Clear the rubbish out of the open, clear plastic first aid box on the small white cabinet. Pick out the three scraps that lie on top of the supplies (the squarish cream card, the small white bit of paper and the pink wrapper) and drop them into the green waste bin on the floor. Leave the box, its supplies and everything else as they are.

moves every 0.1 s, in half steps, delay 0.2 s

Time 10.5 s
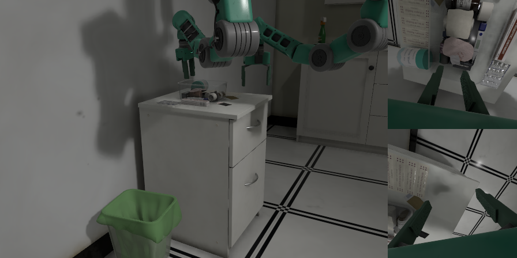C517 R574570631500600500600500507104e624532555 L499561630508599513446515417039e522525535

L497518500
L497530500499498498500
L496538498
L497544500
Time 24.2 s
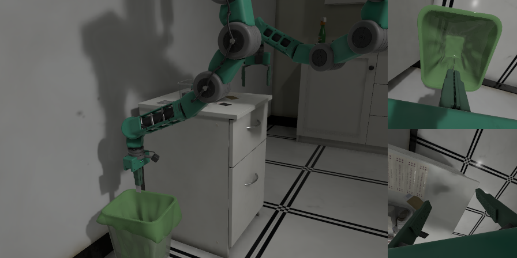C517 R575570631500600500600500507104e624532555 L445663551501600500453500412001e515549516

L494540490e463490516
L496520495e478492508
Le494500502
hold
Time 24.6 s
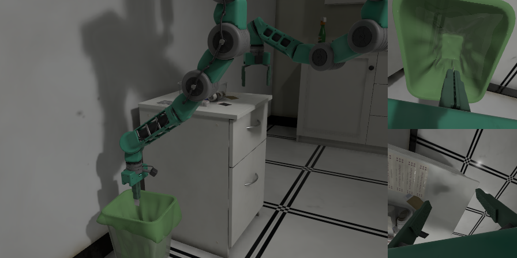C517 R574570631500600500600500507104e624532555 L443673549500600500453500412001e508548519

hold
hold
hold
L499500498500500500540
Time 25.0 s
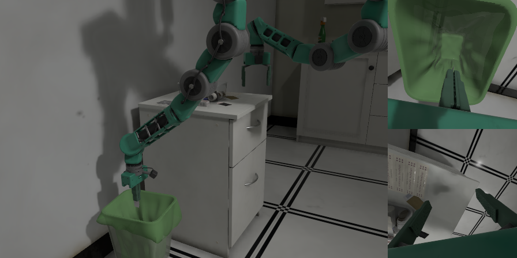C517 R574570631500600500600500507104e624531555 L443674549500600500453500412001e508548519

L499500498500500500540
L500500500500500500540
L500500500500500500540
L500500500500500500540
L500500500500500500540
